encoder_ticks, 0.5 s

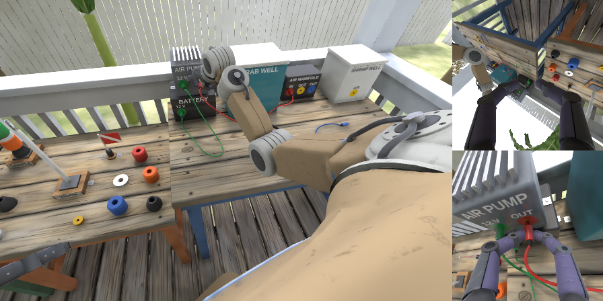R joints 42 12 7 81 -3 -76 128, 639 -431 990, 71 -20 -68, -56 -75 -36, 8, tips 0 -10 145, 0 14 146. L joints 81 54 -67 145 -55 -8 66, 314 82 1056, 26 -73 -63, 48 66 -57, 27, tips 0 22 146, 0 -21 146. Torso joints 511. Base. Head -42 48. Camera 79 -53 1379, 49 -45 -74, -67 -74 0
2525,2183,2125,2974,2011,1184,3499,8,0,-10,145,0,14,146,2970,2658,1286,3694,1420,1953,2794,27,0,22,146,0,-21,146,511,0,0,2048,1569,2593

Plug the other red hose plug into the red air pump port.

2539,2186,2123,2948,2013,1199,3496,14,0,-14,145,0,17,147,2969,2658,1286,3691,1420,1954,2791,27,0,22,146,0,-22,146,511,0,0,2048,1569,2593
